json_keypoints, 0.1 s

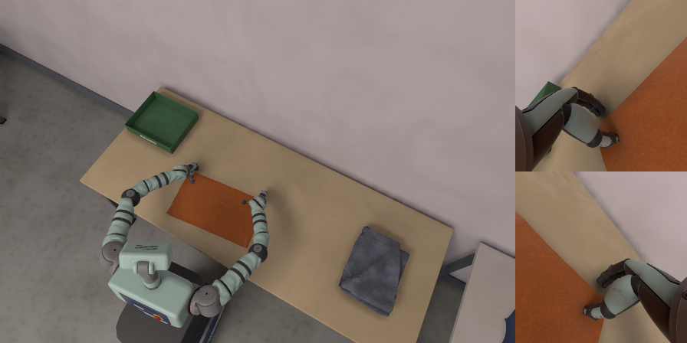R 707 -210 814, 0 0 -100, 100 1 0, 43, tips 12 12 105, 18 66 105, 3 67 106. L 703 219 814, 0 1 -100, -100 -1 0, 42, tips 13 -12 105, 17 -66 105, 3 -67 106. Base. Camera -15 -466 2741, 41 16 -90, 40 -92 2
{"right": {"points": [706.5, -210.1, 934.4, 675.8, -210.1, 814.3, 738.4, -209.7, 814.6], "thumb": [12.4, 11.5, 105.0], "index": [17.6, 66.2, 105.1], "middle": [2.9, 67.2, 105.5]}, "left": {"points": [702.5, 217.9, 933.9, 671.9, 218.4, 813.8, 733.9, 218.7, 814.1], "thumb": [12.8, -12.2, 104.7], "index": [17.3, -66.5, 105.3], "middle": [3.4, -67.0, 105.8]}, "base": [0.0, 0.0, 0.000]}

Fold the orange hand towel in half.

{"right": {"points": [705.7, -210.4, 931.5, 679.5, -210.4, 811.3, 733.6, -210.0, 811.7], "thumb": [12.4, 16.0, 104.5], "index": [17.6, 61.2, 105.1], "middle": [3.9, 62.2, 105.5]}, "left": {"points": [701.5, 217.6, 930.2, 676.3, 218.0, 810.0, 728.5, 218.4, 810.4], "thumb": [13.3, -17.2, 104.7], "index": [17.3, -61.5, 105.3], "middle": [3.4, -61.0, 105.8]}, "base": [-0.1, 0.0, 0.000]}
